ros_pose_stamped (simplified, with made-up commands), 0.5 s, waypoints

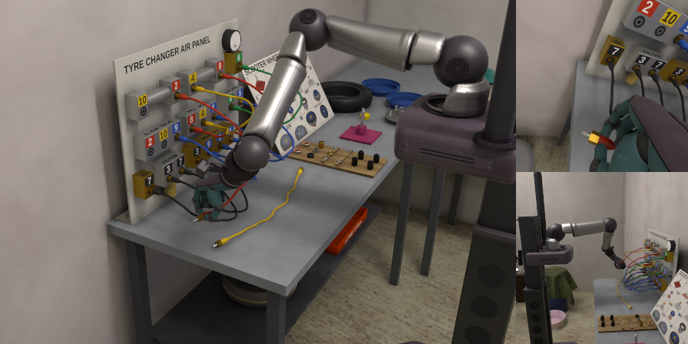R 529 330 890, 8 20 -98, 91 -41 -1, 1, tips 18 35 106, 19 57 107, 6 44 63, -10 42 56, -22 41 52. Base. Camera -173 1310 1616, 44 -78 -45, -87 -50 1
pose: {position: {x: 0.5290, y: 0.3303, z: 0.8897}, orientation: {x: -0.835, y: -0.540, z: -0.087, w: 0.064}}
gripper: {position: 0.0013}
thumb: {thumb_x: 0.0178, thumb_y: 0.0346, thumb_z: 0.1059}
index: {index_x: 0.0186, index_y: 0.0574, index_z: 0.1067}
middle: {middle_x: 0.0063, middle_y: 0.0444, middle_z: 0.0630}
ring: {ring_x: -0.0098, ring_y: 0.0419, ring_z: 0.0563}
little: {little_x: -0.0217, little_y: 0.0410, little_z: 0.0516}
base: {forward: 0.0000, left: 0.0000, turn_left: 0.000}

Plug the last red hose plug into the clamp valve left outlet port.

pose: {position: {x: 0.5830, y: 0.2921, z: 0.9805}, orientation: {x: -0.954, y: -0.251, z: -0.144, w: 0.079}}
gripper: {position: 0.0000}
thumb: {thumb_x: 0.0194, thumb_y: 0.0476, thumb_z: 0.0984}
index: {index_x: 0.0213, index_y: 0.0450, index_z: 0.0989}
middle: {middle_x: 0.0063, middle_y: 0.0444, middle_z: 0.0629}
ring: {ring_x: -0.0099, ring_y: 0.0421, ring_z: 0.0559}
little: {little_x: -0.0213, little_y: 0.0410, little_z: 0.0516}
base: {forward: -0.0001, left: 0.0000, turn_left: 0.000}
